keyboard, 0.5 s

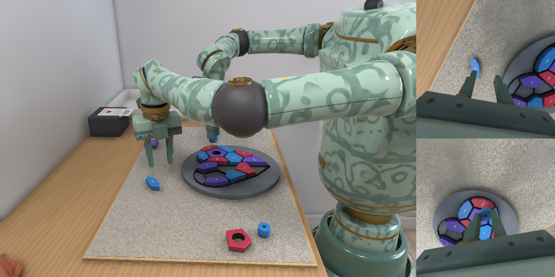R 13 364 839, 0 100 0, 50 0 87, 23. L -124 375 694, 1 100 0, 94 -1 34, 38. Base. Camera 454, 0 41 91, 100 1 0

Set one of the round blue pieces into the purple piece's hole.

R> d7 f8 s26 x23 L> a18 f21 s14 q9
